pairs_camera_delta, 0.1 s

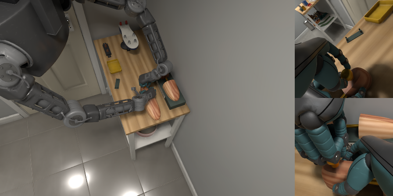R -9 -50 1268, -27 -18 95, 93 -30 21, 46, tips 15 12 125, 21 72 125, 4 74 125, -13 75 121. L -16 -83 1224, -4 48 87, 100 -1 5, 6, tips 7 -32 124, 26 -61 125, 6 -44 69, -10 -42 61. Base. Camera 1108, 4 -50 -87

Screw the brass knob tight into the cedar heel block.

R: rotation rx=+0.0 ry=-0.1 rz=+0.0 grip=-14 thumb thumb_x=+0 thumb_y=+24 thumb_z=-4 index index_x=+0 index_y=-12 index_z=-3 middle middle_x=+0 middle_y=-8 middle_z=-2 ring ring_x=+0 ring_y=-4 ring_z=-1 | L: position x=+0 y=+0 z=+0 grip=-6 thumb thumb_x=+1 thumb_y=-14 thumb_z=-2 index index_x=-2 index_y=+13 index_z=-4 middle middle_x=+0 middle_y=+0 middle_z=+0 ring ring_x=+0 ring_y=+0 ring_z=+0 | base forward=+0 left=+0 turn_left=+0.0
